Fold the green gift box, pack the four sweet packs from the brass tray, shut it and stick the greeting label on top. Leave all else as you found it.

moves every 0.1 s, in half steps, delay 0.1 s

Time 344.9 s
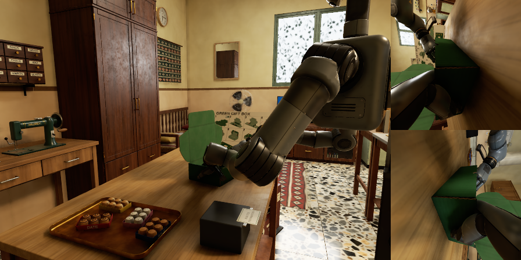C509 R541592561443567548433497425004t515541623i525561622m506563623r486564621e660553516 L506593511442570542445504417008t516465623i525441623m506440624r486440621e536541387

L492534494
hold
Lt501497499i500501500m500501500
Rt507530486i499490497m500494498r501493497 L492532494t501496499i500502500m500502500
R502512501502500501500t506526488i499492497m500496498 L497520498501500506500t502490497i500505498m500504499
R502506501500500500500t505523490i499494498m500496499r501494498 L501506498499500502500t502484494i499508497m500505498r500502499
R502504501t505521491i499494498m500497499r501495498 L502500501t503482494i499509497m500506498
Rt505520492i499495498 L502500501505500503500t503483494
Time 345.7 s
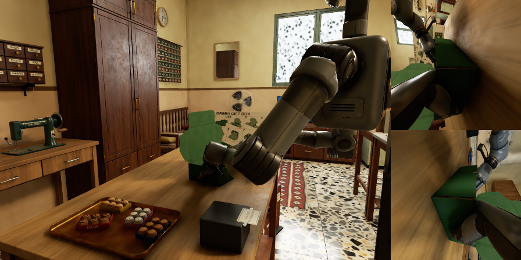C509 R541592561444567548433498426004t515541623i525561622m506563623r486564620e661554516 L506593511443572540445503416005t516463623i524442624m506441625r486440621e534540387

Rt504519493
Rt504518493i500495499r501496498
Rt504517493i500496499m500497499 Lm500506497 B500500501
B500500509
B500500525
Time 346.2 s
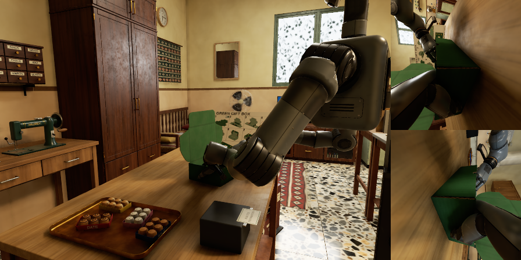C509 R541591561443567548433498425005t516541624i525562623m506563623r486564620e661553516 L507593510442571541445503416005t516463623i524443624m506441625r486440620e535541386

R498506499t504517494r500497499 L497502498 B500500545
R495506497 B500500558
Rt504516494e496504492 B500500561
R498506496 L497502498 B500500556
Rt503516494 B500500544
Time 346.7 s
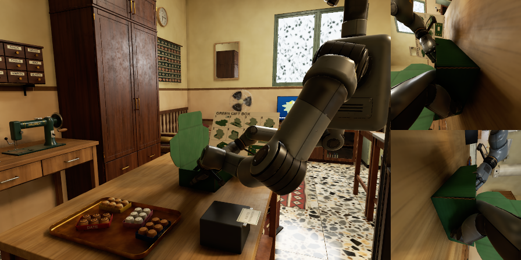C509 R522592546437567539446497416005t516541624i525562623m506563623r486565620e648554519 L496593490437571531459503409005t516463623i524443624m506442625r486440620e544541372

B500500525
R503506502
L499502504
hold
hold
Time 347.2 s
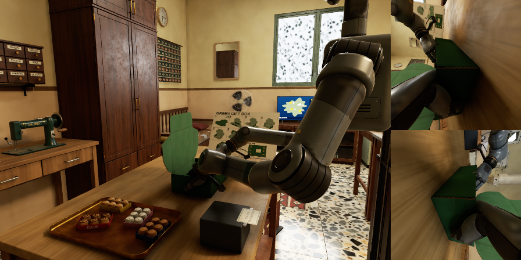C509 R513592536433567533454497411005t515541624i525562623m506564623r486565620e640554520 L492593478434571525468503405005t516463623i524443624m506442624r486440620e550541365

hold
hold
R499500502500500500500t503513495i500497499m500498499r500497499 L499500502500500500500t502486495i500506497m500504498r500501500
Rt501505499i500499500m500499500r500499500 Lt501495498i500502499m500502499
Rt500499500i500501500m500501500r500501500 Lt500501500i500499500m500499500r500499500
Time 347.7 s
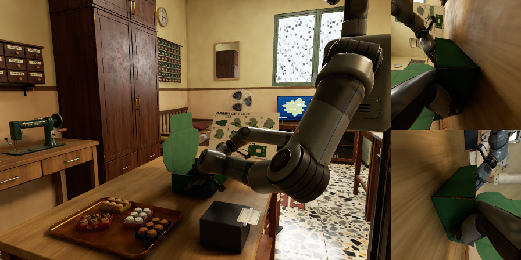C509 R514591536434567533453498412005t515541624i525562623m506564623r486565620e640554520 L492593479435571525467503406005t516463623i524443624m506441624r486440620e550541365

Rt500499500i500501500m500501500r500501500 Lt500501500i500499500m500499500
Rt500498500i500502500m500502500r500502500 Lt500501500i500498500m500498500r500498500
R500502500t500498500i500502500m500502500r500503500 L501502498t500502500i500498500m500498500r500497500
Rt500494499i500505500m500505500r500505500 Lt500505500i500495500m500495500r499494500
Rt501486499i501510501m500508500r499507500 Lt501509500i501491500m500492500r499491500
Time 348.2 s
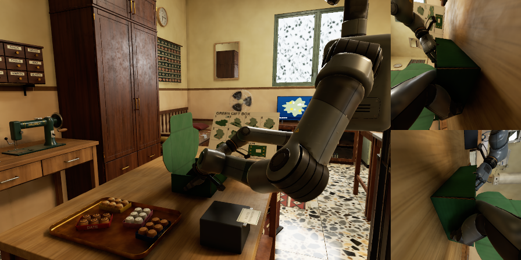C509 R513591536434567533453498412010t515538624i525564623m506566624r486567620e640554520 L492593479434571525467503406010t516466623i525440624m506439625r486438621e550541365

Rt501487500m500506501 Lm500493500r499494500
Ri500505501m500502501r500501500
Ri500500501m500498501r500498500 Li500498501
Ri500498501m500496500r500496501 Lt500501501
Ri500497500m500497500 L500500500
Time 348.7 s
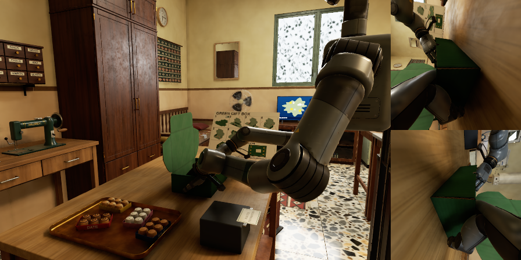C509 R513591536434567533453497412031t516525624i526573625m506571625r485572620e640554520 L492593479435571525467503406027t517475623i526431625m506431625r485430621e550541365

Ri500496500r500498500 Lt500501500
R502500501t501500500
R502498501 L500498500
R500492500500500500500 L500492500
R503466500493504495500 L503468500499500494500
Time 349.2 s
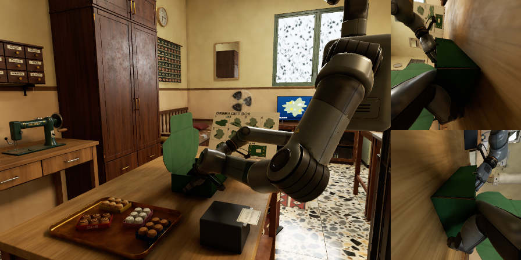C509 R514591536434567533453497412028t517524624i526569625m506569624r485569621e640554520 L492593479434571525467503406028t517476623i526431625m506431625r485430621e550541365

R505438496487508491500 L506440499498500489500
R506424495484510488500 L507426497498502486500
R508424499482510484500e484498506 L506428495496502485500
R520428509477514481500 L502428484495500479500
R532436520470518476500 L498432469494500471500
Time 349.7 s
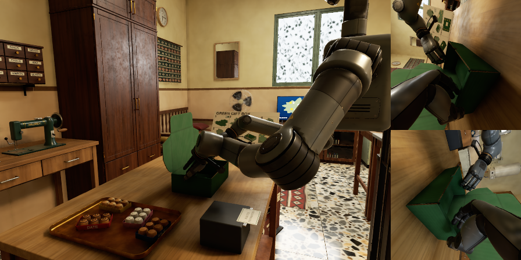C509 R515576535442576529447492416028t517524624i526569625m506569624r485569621e639553522 L494579478442578524467504406029t517476623i526431625m506431625r485430621e542532361

R544448534467520474500 L492442445492502460500
R554458545464522472500 L488452427491502454500e469404461
R557466548464522472500 L486458424491500454500
R557468548464522472500 L487462432491502457500
R555470547464520472500 L489472453492502470500
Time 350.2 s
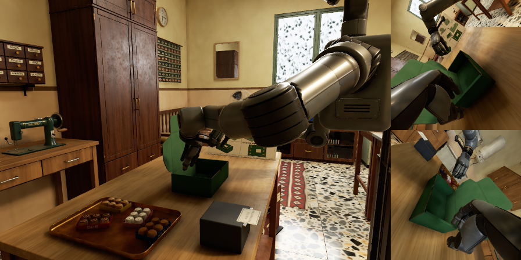C509 R529564544467594511429483432028t517524624i526569625m506569624r485569621e638551527 L493565463472594518468508406029t517476623i526431625m506431625r485430621e533509352

R550474543469518475500 L495488477497500483500
R532482530478512482500 L497496490497500493500
R517490514490506490500 L500500497
R507496505495502497500 L498500499500500500500
R502500501498502499500
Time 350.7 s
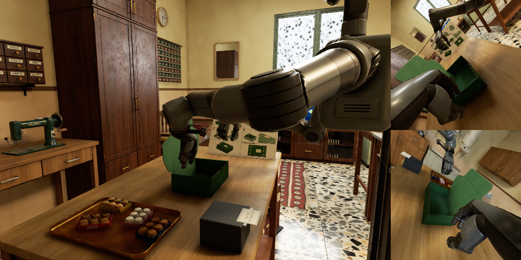C509 R540558553485598491418482446028t517524624i526569625m506569624r485569621e637548532 L492561456486598515469510406029t517476623i526431625m506431625r485430621e532505351

L500500500
hold
hold
hold
R501498498 L500500497
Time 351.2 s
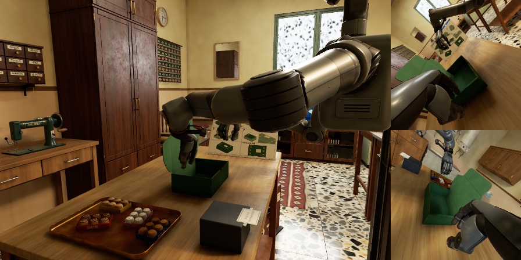C509 R540558553485598490417482447028t517524624i526569625m506569624r485569621e637548532 L492561456486598515469510406029t517476623i526431625m506431625r485430621e532505351

L501500496
R501498498
hold
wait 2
Lt500506501i501491500m500497500
Lt499524501i503472497m500483500r499491501
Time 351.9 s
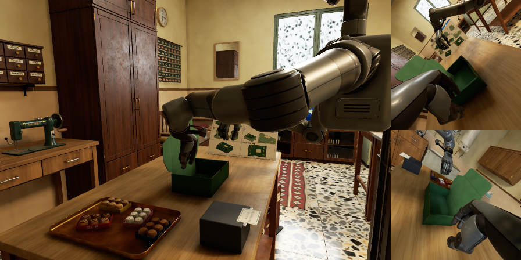C509 R540558552485598490417482447028t517524624i526569625m506569624r485569621e637548532 L492561455486598515469510406029t517476623i526431625m506431625r485430621e533505350

Lt499546494i505453490m500465497r497470499
Lt500549486i505451482m500450487r496457493
Lt501536485m500456484r496454485
Lt501519487i502484489
Li501495496m500488492
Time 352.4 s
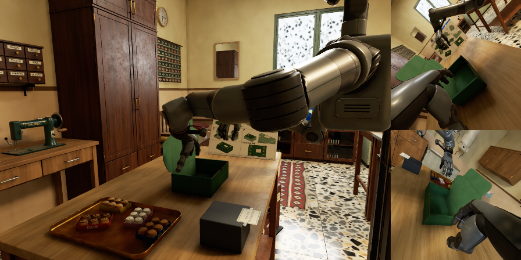C509 R540558552485598490417482447028t517524624i526569625m506569624r485569621e637548532 L492561456486598515469510406096t517530613i531373609m506376613r481381612e533505350

Lr499492494
L500500497t500499501i500501501m500502502r500500501
L485510472497502498500t500491508i499507506m500509508r501507506
L467520440493506495500t500489509i499511510m500512510r501511509
L458526421492508494500t500486508i499511509m500513509r501512509
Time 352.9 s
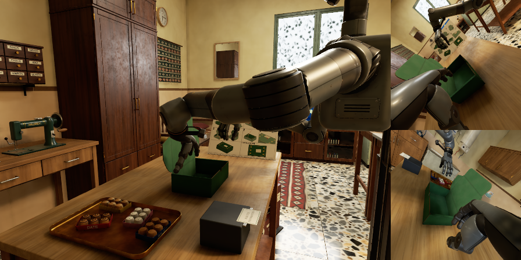C509 R540558553485598490417482447028t517524624i526569625m506569624r485569621e637548532 L490563451488598513468509406096t517531613i531374610m506375613r480376610e533504350

L457528418491508491500t500489505i499512508m500512507r501511507
L456526420491506491500i499507504m500506503r501505503
R502500501 L456526420490506493500i499505504m500504503r500504502
L456526420490508493500t500498501i500504503
L458526421490508493500t500506497i500503501m500502501e492500511
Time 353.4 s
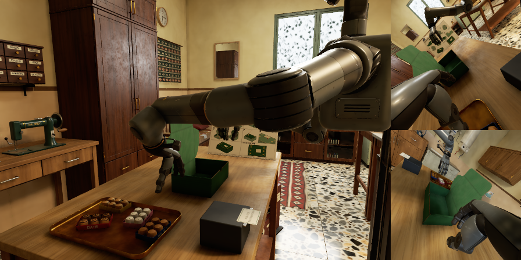C509 R540558552485598490417482447028t517524624i526569625m506569624r485569621e637548532 L478570429495600507462504408096t517517620i530387620m506388622r481388618e534504348

Re493502495 L458526424492506494500t500507496i500502500r500500501e487500515
L462524429492506494500t500502498
L474516450493504495500t500498501
L487510474496502499500t500496502r500501500
L494504491t500499500i500499499
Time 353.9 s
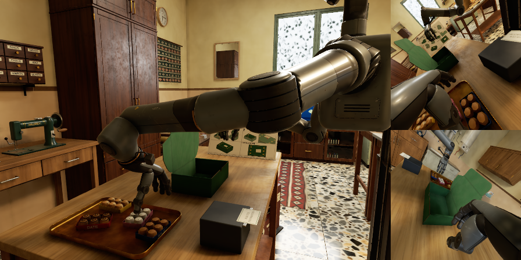C509 R540558552485598490417482447028t517524624i526569625m506569624r485569621e637548532 L469576412500600501457501410096t517520618i530390621m506389622r482388619e531505352

Lt500496501i500502501m500501500
Lt500499500i500498499m500499500
Lt500496502i500500501m500501500
Lt500494503i500502501
L503524502t500491503i500504502m500502501
L506554502t500502499i500501500m500499500
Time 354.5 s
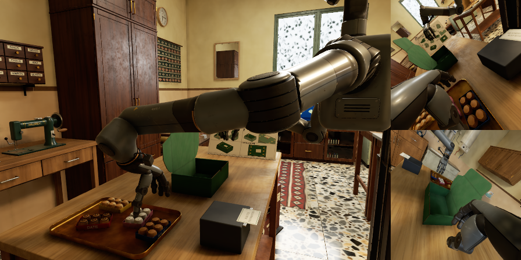C509 R540558552485598490417482447028t517524624i526569625m506569624r485569621e637548532 L469576411500600500456500410096t517515620i530390621m506390622r482389619e531506353

L508566503t500505498
L503560502i500498499
L503548502
L502538501t500501500
L500534500
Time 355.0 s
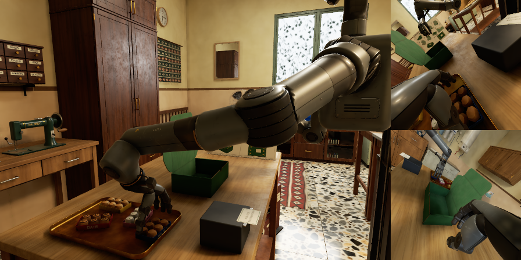C509 R540558552485598490417482447028t517524624i526569625m506569624r485569621e637548532 L470591412500600500456500410096t517516619i529390621m506389622r482389619e531512357

L500532500
L500522500
hold
hold
hold
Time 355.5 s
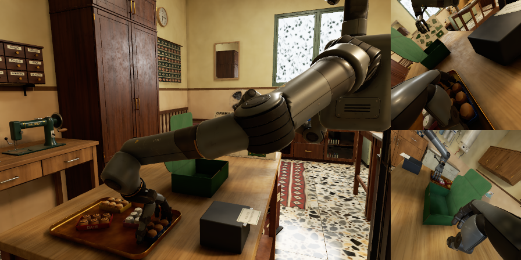C509 R541557552485598490417482447028t517524624i526569625m506569624r485569621e637548532 L470597412500600501456501410096t517517620i530390621m506388622r482389619e531516359

L500500500t500496502i500503502m500503502r500504502
L500496500t500491504i499508504m500509503r501510502
L500496500t500489504i499511504m500511503r501511502
Lt500500499i500499500m500499500r500502500
Lt500498500i500499499m500496499r500498500
L500500497t500496501i500501500m500496499
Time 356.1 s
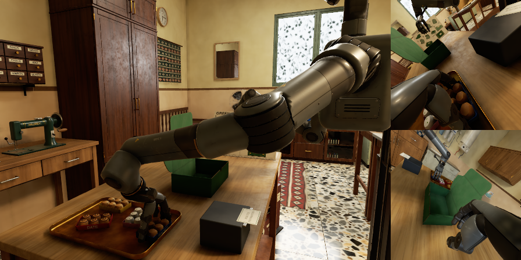C509 R541558552485598490417482447028t517524624i526569625m506569624r485569621e637548532 L470596412500600501456500410096t517511622i529394623m506393624r482398621e531515359

Lt500494502i500505501m500502500r500501500
Lt500492503m500503501r500501500
Lt501490503
L501500498
Lm500501500
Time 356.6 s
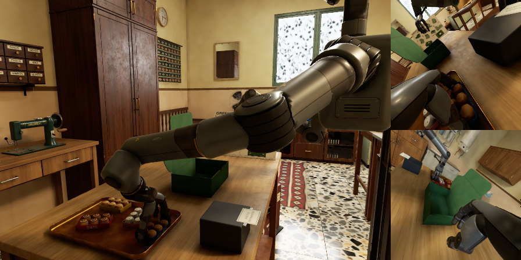C509 R541557552485598490417482447028t517524624i526569625m506569624r485569621e637548532 L470596412499600500457500410096t516512622i529396624m506393624r482397621e531515359

Lt501491502
hold
Lt501490503
L500498500
hold
L500498500
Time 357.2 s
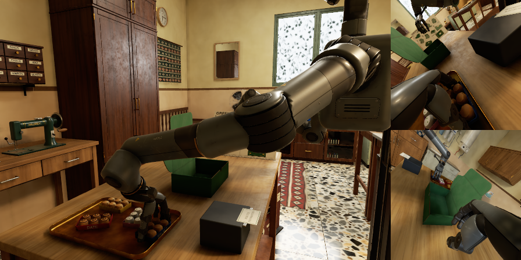C509 R540558552485598490417482447028t517524624i526569625m506569624r485569621e637548532 L470596412499600500457500410096t516512622i529396624m506394624r482397621e531515358

hold
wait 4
L500500503
hold
Lt502490503
hold
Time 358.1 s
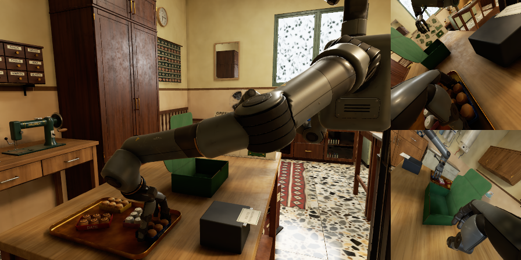C509 R540558552485598490417482447028t517524624i526569625m506569624r485569621e637548532 L470596412500600500457500410096t516512622i529396624m506394624r482397621e531515358

hold
Lt501495501i500501500
Lt499500500i500499500
Lt500501500m500499500r500499500
Lt500501500i500498499m500498500r500498500
Lt500501500i500497499m500497500r500497500
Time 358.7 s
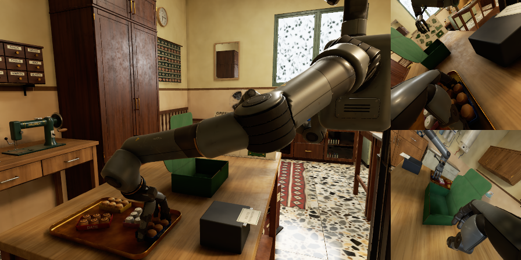C509 R540558552485598490417482447028t517524624i526569625m506569624r485569621e637548532 L470596412500600500457500410096t516514621i529395624m506394624r482397621e531515359

Lt500502499i500496498m500496499r500497500
Lt500504498i501492496m500495498r499494498
Li501494497m500497498
Lt501501499i501495497m500499499
hold
hold
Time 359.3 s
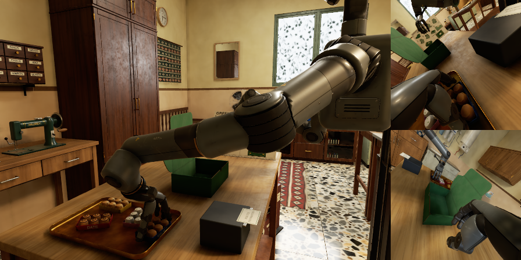C509 R540558552485598490417482447028t517524624i526569625m506569624r485569621e637548532 L470596412500600500457500410096t516518619i529392623m506388622r482390619e531515359

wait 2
Li500498498
hold
Lt500499500
Li501495498
hold
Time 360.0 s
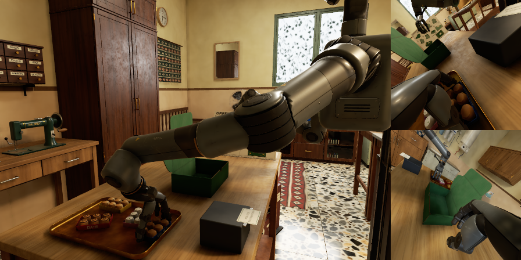C509 R540558552485598490417482447028t517524624i526569625m506569624r485569621e637548532 L470596412500600500457500410096t517517619i529394623m506389622r482389619e531515359

L500486500i500496498e496486495
L500464500i500499499
L500446500
L503442500i500497498
L501444498
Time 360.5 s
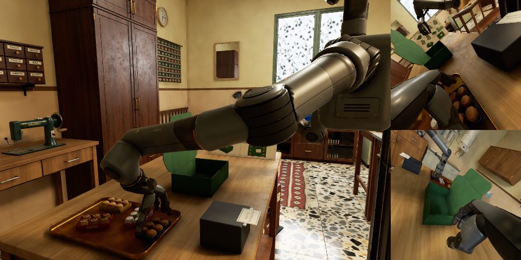C509 R540558552485598490417482447028t517524624i526569625m506569624r485569621e637548532 L470589412499600500456500410096t517516619i529393623m506389622r482389619e531511356

L500450500
L499460502
L500478500
L500492500
L500498500
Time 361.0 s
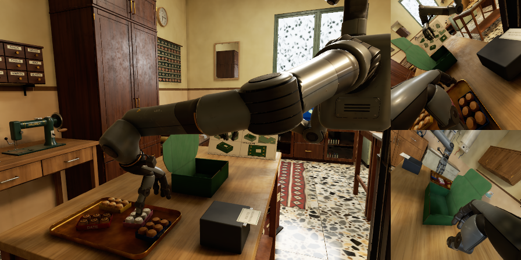C509 R540558552485598490417482447028t517524624i526569625m506569624r485569621e637548532 L470577412499600500456500410096t517516619i529393623m506389622r482389619e532506352

hold
hold
hold
L500530500500502500500
L500558500500504500500
L500566500
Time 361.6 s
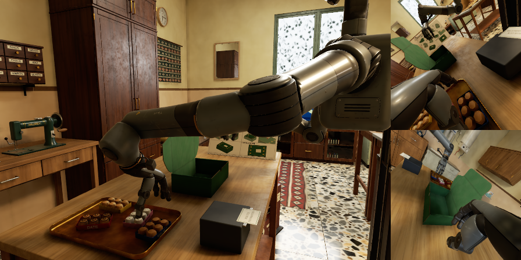C509 R541557552485598490417482447028t517524624i526569625m506569624r485569621e637548532 L470581412500600500456500410096t517516619i529393623m506389622r482389619e532507353

L500554500500504500500
L500544500
L500534500
L500532500e496508512
L500530500
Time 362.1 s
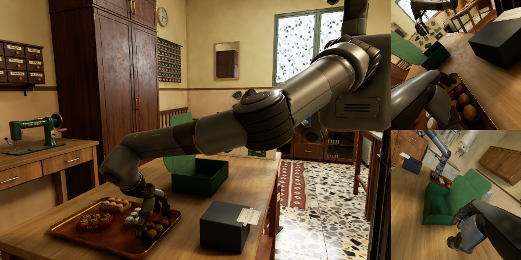C509 R540558552485598490417482447028t517524624i526569625m506569624r485569621e637548532 L470594412500600500454500411096t517516619i529393623m506389622r482389619e531514359

L500518500
Li501493497
Li501493496m500501501
Li500497497
Lt500500501i499507503m500502502r500502501
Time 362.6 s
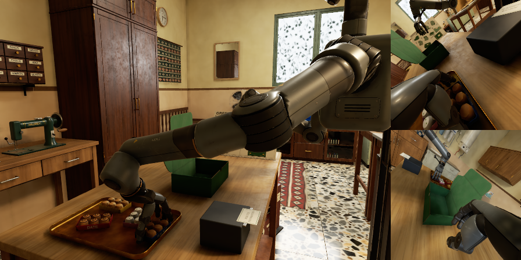C509 R541557552485598490417482447028t517524624i526569625m506569624r485569621e637548532 L470597412500600501454501411096t517516619i530388621m506388622r482389619e530515360

L501500498t500494503i499510504m500507503r501508502
L501496498t500490504i499511503m500512502r501512502
L501496498t500489503i500504501r501509501
Lt500500501i500499499m500499500r500502500
Lt500498501i500501501
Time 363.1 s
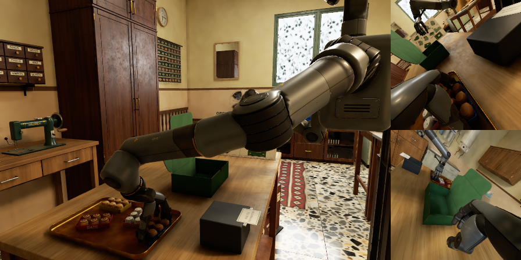C509 R540558552485598490417482447028t517524624i526569625m506569624r485569621e637548532 L470596412500600501454500411095t517509623i529397624m506398624r483400621e530515360

Lt500495501i500506502m500495500
Lm500502501
L500498500t500493502i499508502m500504501
Lt500488503i499511502m500508501r501506500
L498498499t501488503m500507500
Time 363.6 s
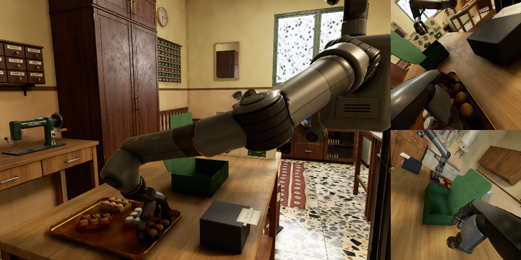C509 R540558552485598490417482447028t517524624i526569625m506569624r485569621e637548532 L470596412500600500454500411096t516510623i529398624m506396625r483399621e530514359

hold
Lm500501500
hold
hold
L500470503
L504440505
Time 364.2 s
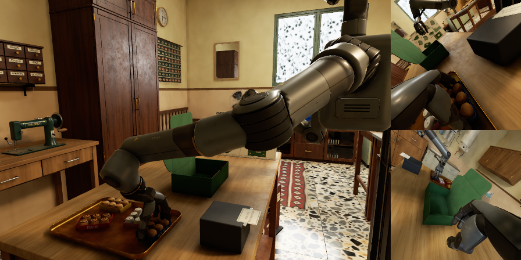C509 R540558552485598490417482447028t517524624i526569625m506569624r485569621e637548532 L470595412500600500454500411093t517509623i528400625m506400625r483403621e530514359

L508416513500498500500
L515408528
L525420552500498500500e499464480
L534440576500496500500
L542464589
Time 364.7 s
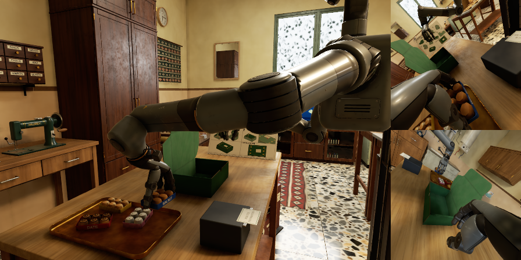C509 R540558552485598490417482447028t517524624i526569625m506569624r485569621e637549532 L475573423499600500456499410093t517509623i528400625m506400625r483403621e531505352

L543478595501496498500
L545488596501494498500
L545488598
L545490598500496500500e484510533
L547492597e482506536
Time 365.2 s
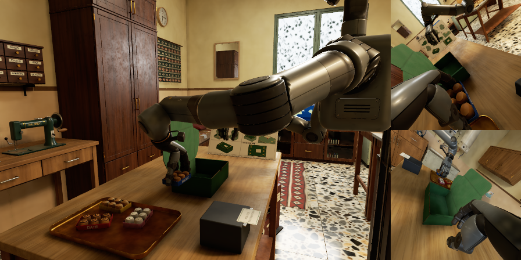C509 R540557552485598490417482447028t517524624i526569625m506569624r485569621e637549532 L486569446500600500459500409093t517509623i528400625m506400625r483403621e529507357

L547492597502498501500
L548496595502498501500
L548498595
L549500596502498501500
L549502596
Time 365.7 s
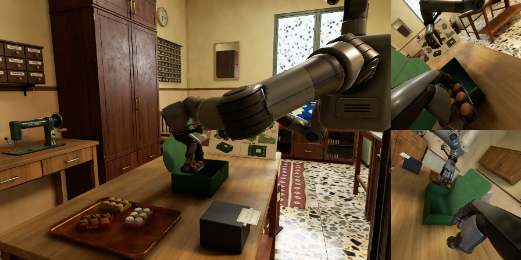C509 R540558552485598490417482447028t517524624i526569625m506569624r485569621e637548532 L499568472500600499461499408093t517509623i528400625m506400625r483403621e524511369

L548502595
L546502591
L541502581501498498500
L527502551
L513500524502500501500t501490502i500507501m500502500r500503501
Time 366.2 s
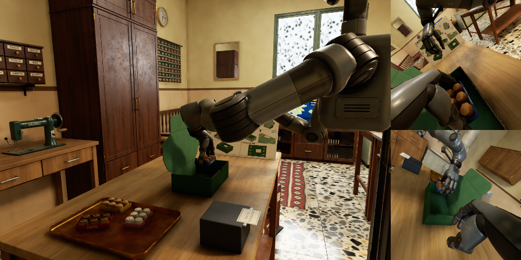C509 R540558553485598490417482447028t517524624i526569625m506569624r485569621e637548532 L511569496501600499462500408093t517509623i528400625m506400625r483403621e522516387

hold
L500498500
hold
Lt500492502i500505501m500500501r499501500
L502502504t500494502i501504501r499501500
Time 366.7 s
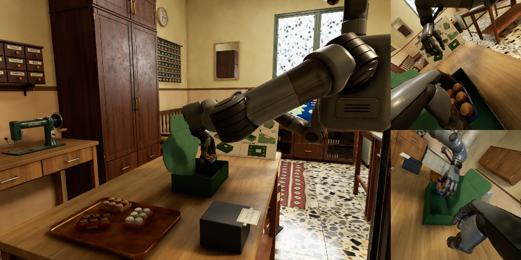C509 R540558552485598490417482447028t517524624i526569625m506569624r485569621e637548532 L512569498500600500462500408092t517509623i528401624m506400625r483403621e522517390

L514522525t500495502i501503501r499501500e501504523
L526544546t500492502i501505502m500501500r499501500
L531554556t500488503i500507502r499502500
L529556552500498500500i500508502m500502500r499502501
L522556538i500509502r499502501
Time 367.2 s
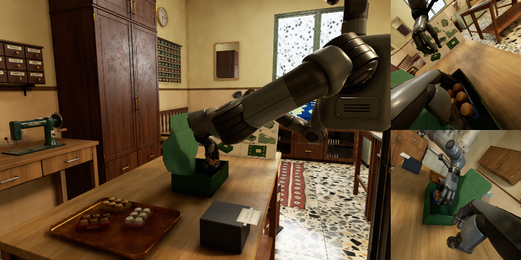C509 R540558552485598490417482447028t517524624i526569625m506569624r485569621e637548532 L517578507500600500462500408094t517510623i529399625m506400625r483402621e523519398

L513556519i500509502r499502501
L504550508i500508502r499501500
L502542504i500508502r499501500
L500534503t501489503i500509502r499501500
L500528500i500509502r499501500
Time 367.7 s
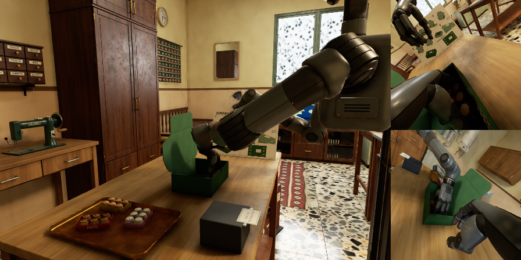C509 R540558552485598490417482447028t517524624i526569625m506569624r485569621e637548532 L519592512500600500462500407094t516510623i529399625m506400625r483402621e527525405

L501516498i500509502r499501500
L501506498i500508502r499501500
Li500508502r499502500
Lt501489503i500509502r499502500
Lt501492502i500507501m500501500r499501500
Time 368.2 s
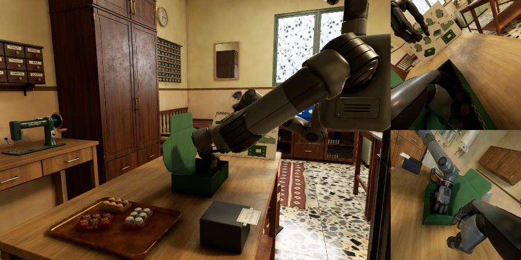C509 R540558552485598490417482447028t517524624i526569625m506569624r485569621e637548532 L519595512500600500462500407094t517510623i529399625m506400625r483402621e528526406

Lt500497501i500502501
Lt500501500i500499500m500499500r500499500
Li500498500m500498500r500498500
Lt500501500i500499500m500498500r500497500
L500498500m500498500
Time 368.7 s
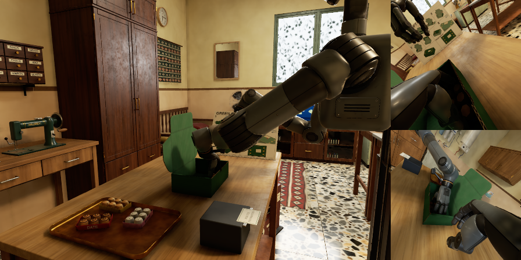C509 R540558552485598490417482447028t517524624i526569625m506569624r485569621e637548532 L520595512500600500462500407096t517512622i529397624m506398625r483401621e528526406

L500496500503500500500r500499500
L498492496513500495500
L497486493527500490500m500498499r500496500
L498484496535500485500t500496502i500503501m500500499
L500482500535502485500t500492503i500505502m500501500
